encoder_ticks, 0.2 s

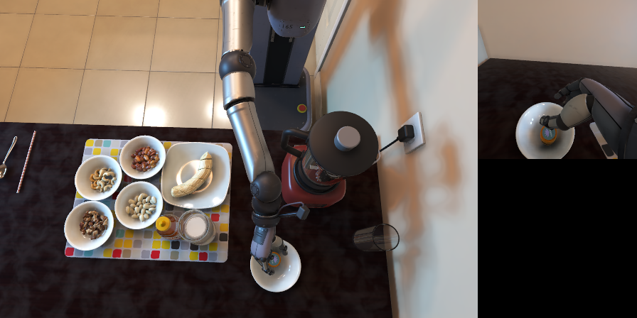R joints 97 6 60 29 90 29 -95, 795 -49 113, 43 49 -76, 82 -57 10, 28, tips 13 11 105, 12 67 105, 5 37 62, -9 34 55. Torso joints 614. Camera 786 -143 915, -30 -1 -95, -3 100 0
3148,2111,2728,2377,3077,2380,966,28,13,11,105,12,67,105,5,37,62,-9,34,55,614

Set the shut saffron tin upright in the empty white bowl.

done
